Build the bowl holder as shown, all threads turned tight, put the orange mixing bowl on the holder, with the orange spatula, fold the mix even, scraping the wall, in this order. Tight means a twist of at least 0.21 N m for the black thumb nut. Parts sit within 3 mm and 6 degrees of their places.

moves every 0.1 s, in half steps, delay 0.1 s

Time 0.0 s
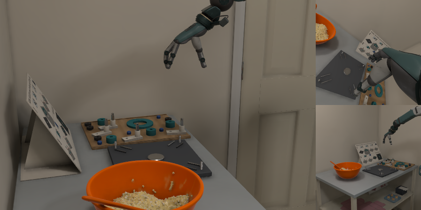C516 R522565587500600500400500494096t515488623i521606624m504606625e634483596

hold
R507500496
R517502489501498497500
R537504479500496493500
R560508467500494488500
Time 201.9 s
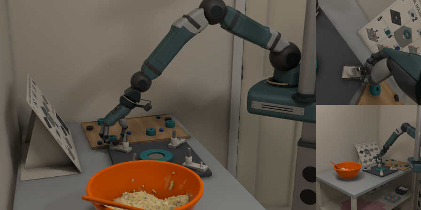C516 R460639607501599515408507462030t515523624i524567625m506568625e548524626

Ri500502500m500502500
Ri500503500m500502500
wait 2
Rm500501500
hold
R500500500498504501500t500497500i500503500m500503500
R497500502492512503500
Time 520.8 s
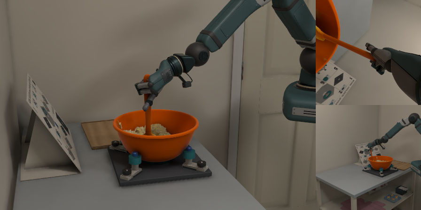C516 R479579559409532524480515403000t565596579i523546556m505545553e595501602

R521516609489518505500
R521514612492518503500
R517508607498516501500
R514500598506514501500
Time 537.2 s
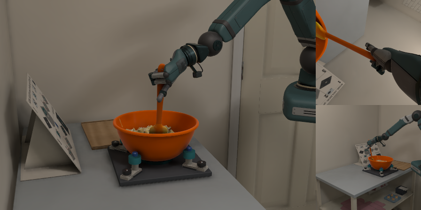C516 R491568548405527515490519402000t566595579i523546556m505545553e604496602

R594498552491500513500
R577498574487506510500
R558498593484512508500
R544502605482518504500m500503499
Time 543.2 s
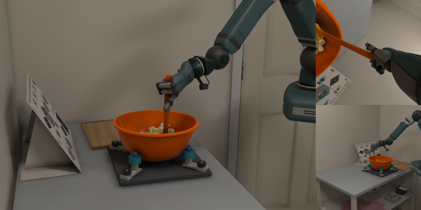C516 R494578558405525519483513402000t566595579i522546556m505545554e603496604

R477520611488524500500
R467518613493524500500
R462514616492524498500
R468504614491524496500
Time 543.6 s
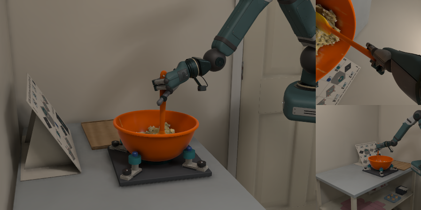C516 R490581580409528532468504405000t564598578i523546557m505545553e601495609

R483476598491520496500
R501446573493514497500
R511422540
R512418516
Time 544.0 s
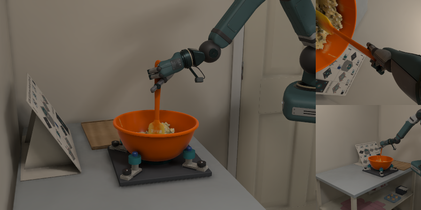C516 R488574596415534540456496410000t564598577i523546557m505544553e604492616

R507444503
hold
hold
hold
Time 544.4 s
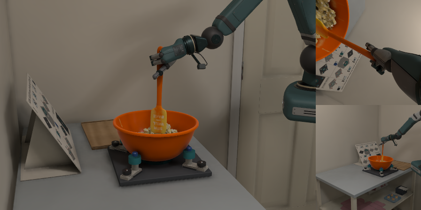C516 R490565597415533541456498410000t565596579i523546557m505545553e612488618

hold
R501498502
hold
hold
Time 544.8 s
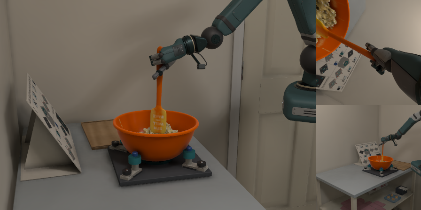C516 R490565597415533541456498410000t565596579i523546557m505545553e612488618

hold
hold
hold
hold
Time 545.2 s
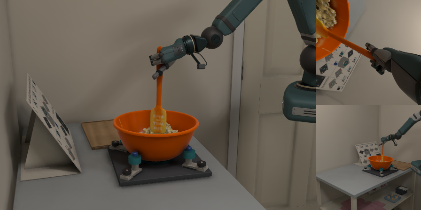C516 R490565597415533541456498410000t565596579i523546557m505545553e612488618

hold
hold
hold
hold
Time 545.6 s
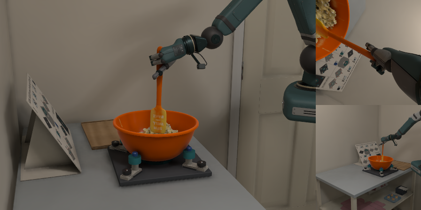C516 R490565597415533541456498410000t565596579i523546557m505545553e612488618

hold
hold
hold
hold
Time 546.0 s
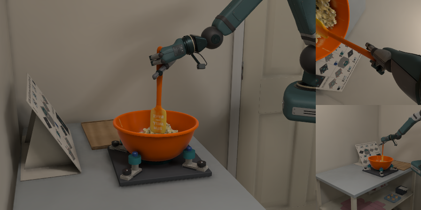C516 R490565597415533541456498410000t565596579i523546557m505545553e612488618

hold
hold
hold
hold
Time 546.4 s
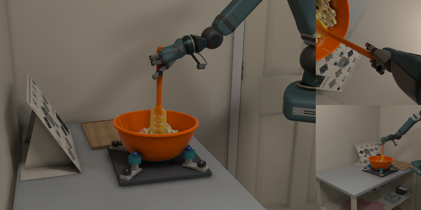C516 R490565597415533541456498410000t565596579i523546557m505545553e612488618

hold
hold
hold
hold
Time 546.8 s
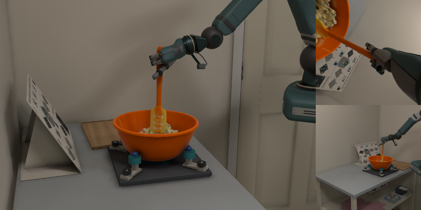C516 R490565597415533541456498410000t565596579i523546557m505545553e612488618

hold
hold
hold
hold
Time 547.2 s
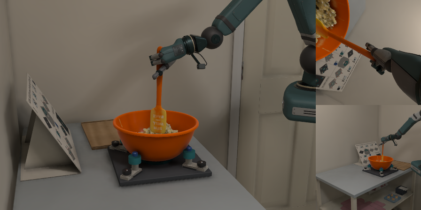C516 R490565597415533541456498410000t565596579i523546557m505545553e612488618

hold
hold
hold
hold
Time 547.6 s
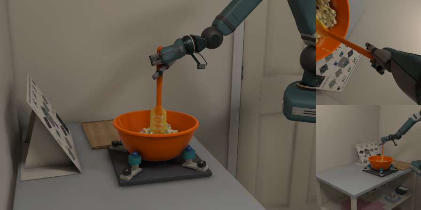C516 R490565597415533541456498410000t565596579i523546557m505545553e612488618

hold
hold
hold
hold
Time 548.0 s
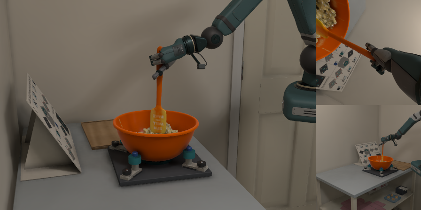C516 R490565597415533541456498410000t565596579i523546557m505545553e612488618

hold
hold
hold
hold
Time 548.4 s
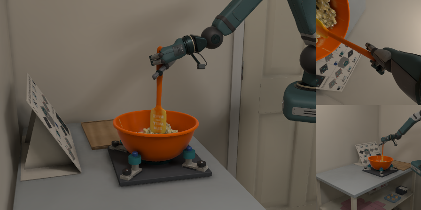C516 R490565597415533541456498410000t565596579i523546557m505545553e612488618

hold
hold
hold
hold
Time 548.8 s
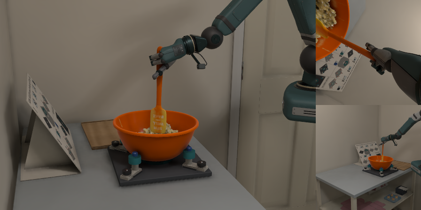C516 R490565597415533541456498410000t565596579i523546557m505545553e612488618

hold
hold
hold
hold
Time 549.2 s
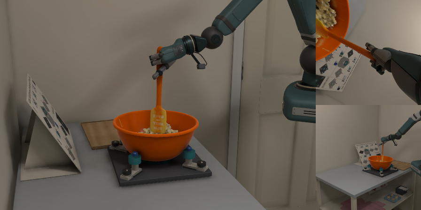C516 R490565597415533541456498410000t565596579i523546557m505545553e612488618

hold
hold
hold
hold
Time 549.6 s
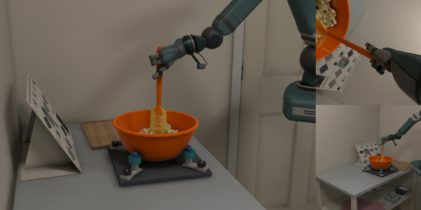C516 R490565597415533541456498410000t565596579i523546557m505545553e612488618

hold
hold
hold
hold
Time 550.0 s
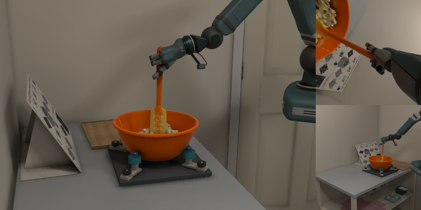C516 R490565597415533541456498410000t565596579i523546557m505545553e612488618

hold
hold
hold
hold
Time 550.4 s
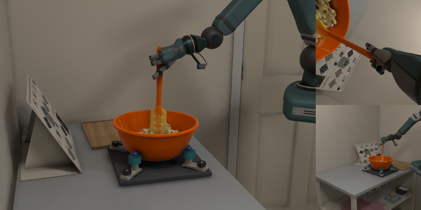C516 R490565597415533541456498410000t565596579i523546557m505545553e612488618

hold
hold
hold
hold
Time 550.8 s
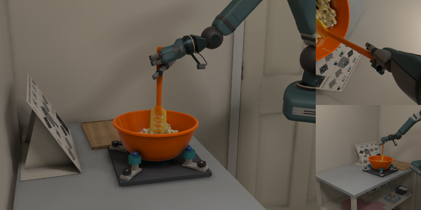C516 R490565597415533541456498410000t565596579i523546557m505545553e612488618

hold
hold
hold
hold
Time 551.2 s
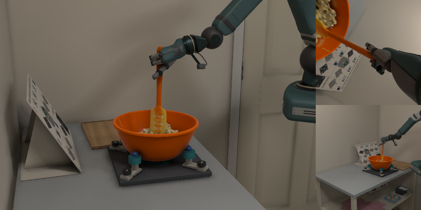C516 R490565597415533541456498410000t565596579i523546557m505545553e612488618

hold
hold
hold
hold
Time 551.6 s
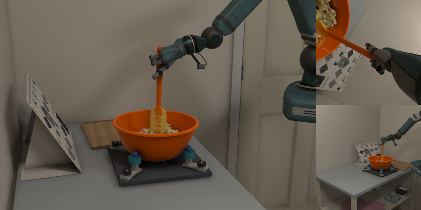C516 R490565597415533541456498410000t565596579i523546557m505545553e612488618

hold
hold
hold
hold
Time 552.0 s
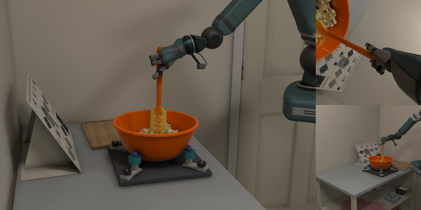C516 R490565597415533541456498410000t565596579i523546557m505545553e612488618

hold
hold
hold
hold
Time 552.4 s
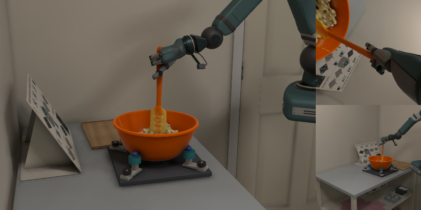C516 R490565597415533541456498410000t565596579i523546557m505545553e612488618

hold
hold
R497500495
R476496465502494499500
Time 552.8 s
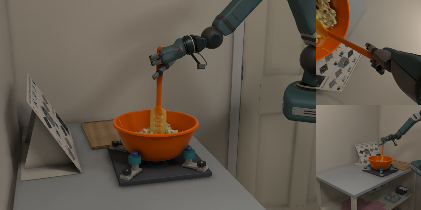C516 R490565597415533541456498410000t565596579i523546557m505545553e612488618

R454492434502490499500
R443490416501488497500
R440490412501488497500
R442490411502488499500
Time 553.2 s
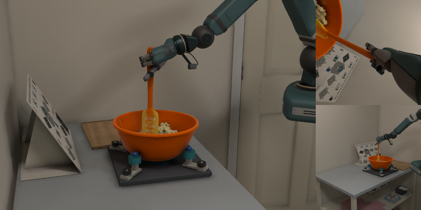C516 R480563584413534536462500407000t566596579i523546557m505545553e606491614

R442494407502488499500
R442500407505488497500
R445510409509488492500
R458542425516488488500
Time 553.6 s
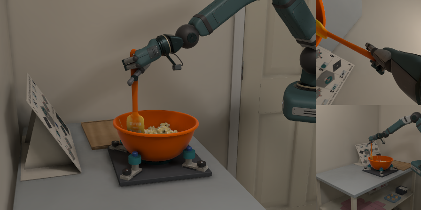C516 R467563566411535529470504405000t566596579i523546557m505545553e596499607

R472574447519488486500
R497582488514494492500
R522570528503500498500
R546544563493508507500
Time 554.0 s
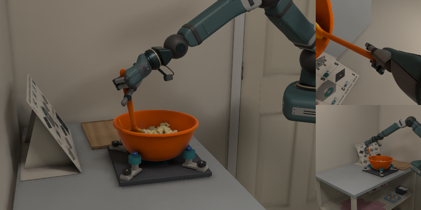C516 R463577559413539529476517404000t566595579i522546556m505545554e587508602

R559528583489512512500
R563518593489512512500
R562516596493512507500
R557510594498512504500
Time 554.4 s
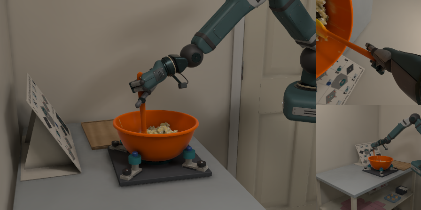C516 R475582575413536533468508406000t565596579i522546556m505545553e592502607

R552504588503510501500
R542484578506508499500
R532460563510504496500
R520434544510502496500
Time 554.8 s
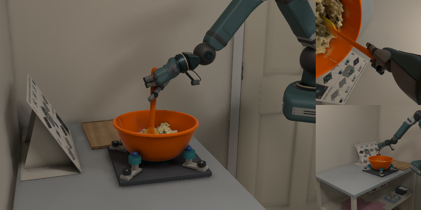C516 R485580591415536539461507408000t564598578i523546557m505543553e600495613

R517420532506502499500
R536430539501504502500
R565450551496506505500
R585468557491510508500
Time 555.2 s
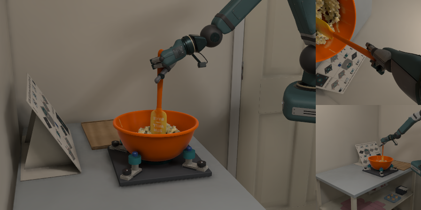C516 R492566598416535542458508409000t565596579i523546557m505544553e613488618

R592482560487510510500
R585500557487512513500
R572520551486510516500
R547552537486508516500
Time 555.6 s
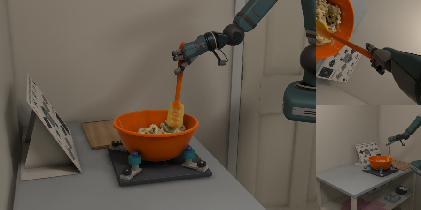C516 R511563609416532545452496413000t566596579i523546557m505545553e629483622

R519578519490504514500
R480580494495500508500
R449564471499496503500
R427544451504492500500
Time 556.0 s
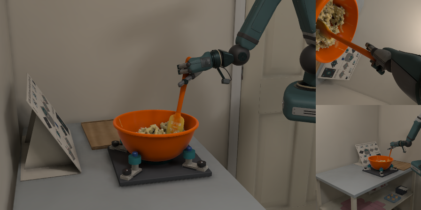C516 R512577610415528545450486414000t566596579i523546557m505545553e618486621

R416528442505490497500
R411516437505490497500
R414510438503492498500
R424500446500494504500
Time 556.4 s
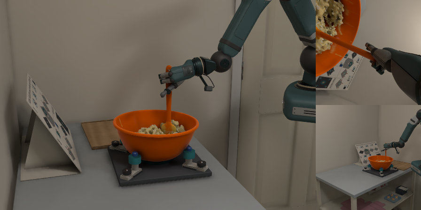C516 R495582599413529540455490411000t566595579i522546556m505545555e604493616

R436480455495494510500
R455448467495496510500
R472424475
R489420467499494503500
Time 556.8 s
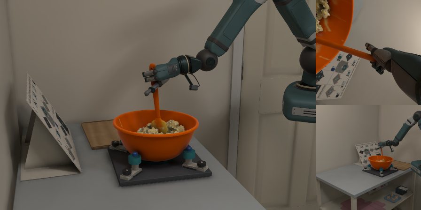C516 R483575591411527537459488410000t566595579i522545555m505546555e598496613

R500432448502490499500
R511456423505486497500
R517476402508482495500i501504499
R519488391509480492500
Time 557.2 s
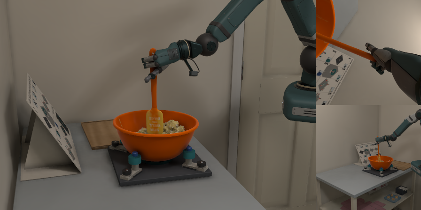C516 R483563578409527531466491406000t565596579i522545556m505545554e605492612

R519492394509480492500
R515494429506486494500
hold
hold
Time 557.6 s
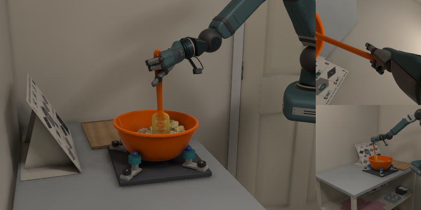C516 R486562561407530522476498403000t565596579i522545556m505545554e607493608

R502500499
hold
hold
hold
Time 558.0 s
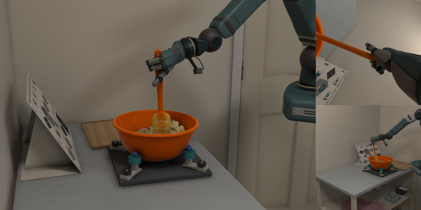C516 R487562561407530522476498403000t565596579i522545556m505545554e607493608

R506504461510492496500
R511512423517484494500
R510542418526480496500
R505570445528484499500
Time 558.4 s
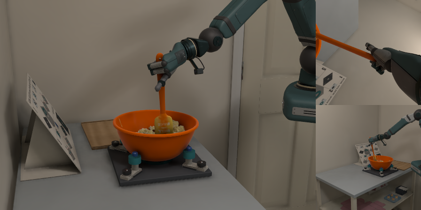C516 R488564551406530518483506402000t565596579i522545556m505545554e606494605

R501576494517492501500
R498562539506504501500
R497542578494514501500
R495526602487520501500
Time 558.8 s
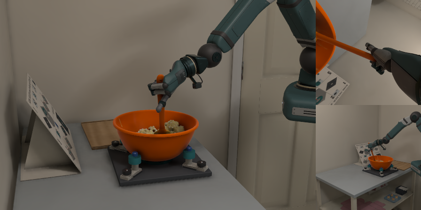C516 R488578552406528519486516402000t565596579i522545556m505545554e600498601

R493518610487522501500
R493514613489522502500
R491510614494520501500
R491504610498520501500
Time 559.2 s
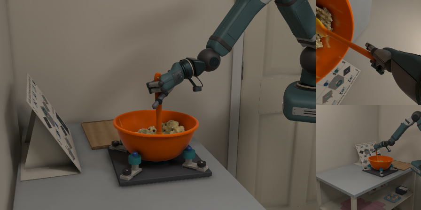C516 R487582574409530530471507405000t565596579i523546556m505545554e599497607

R491492595506514501500
R493476580512510504500
R494448558512506504500
R494426544510504501500
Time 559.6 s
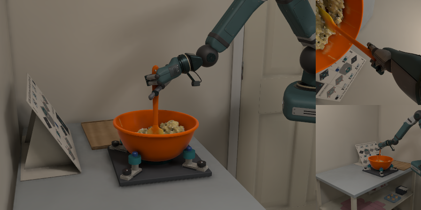C516 R485578592412528539461507408000t562599577i523546557m505543554e600495613

R485420547504508500500
R475434563497512499500
R460460579492518498500
R450478593487522499500
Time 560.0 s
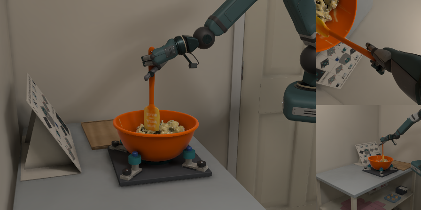C516 R482564602415529545455506411000t565596579i523546557m505545553e607491618

R448492601482524497500
R454506597478526495500
R464538579476522492500
R477574554478518488500
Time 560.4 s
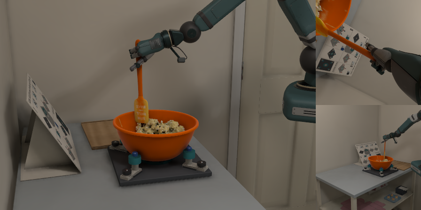C516 R472564622425539554440496420000t565596579i523546557m505545554e602493622

R492588521484510489500i500502498m500502498
R508582490491502494500i500501499m500501499
R528558450505490504500
R540532416514480510500
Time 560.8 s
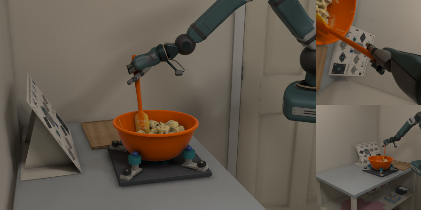C516 R473582621429549552437491423000t565596579i523546557m505545554e594498622

R546516400515478512500i500502498m500503498
R548512399511478510500
R547508405506480506500
R540498413501484502500
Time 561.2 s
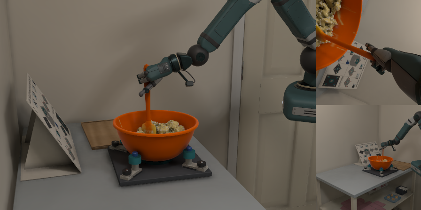C516 R482584602419540543450494413000t565595580i523546556m505545553e597497616

R534478427494488499500m500503499
R528456443491492496500
R519432460
R518418472494496499500
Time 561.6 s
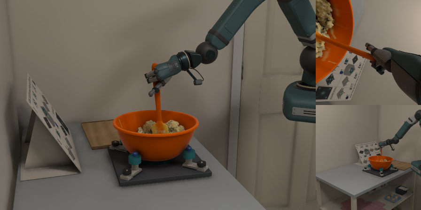C516 R487578591417542537456492411000t565595580i522545556m505545554e602494614

R542426469502492503500
R573448462510486508500i501503499
R596466457514482510500
R600480456515480512500
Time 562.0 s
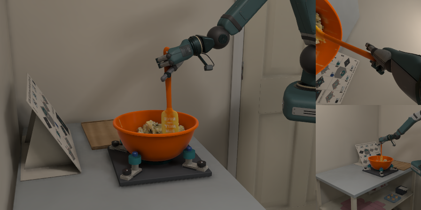C516 R497564584413538532463494407000t565596579i523545556m505545554e615488616

R584506461514482515500
R561534469515484517500
R532562480512490516500
R504576495508496514500
